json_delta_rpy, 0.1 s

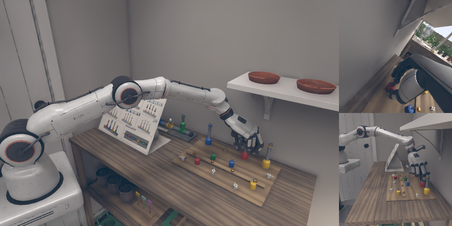R 912 -233 68, 17 -6 -98, 43 -89 13, 43, tips 21 34 177, 34 98 178, 9 98 178, -14 58 93, -31 55 84. Base. Camera 110 -727 639, 52 74 -41, 82 -57 2

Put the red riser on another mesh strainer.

{"arm": {"grip": 0.23}}
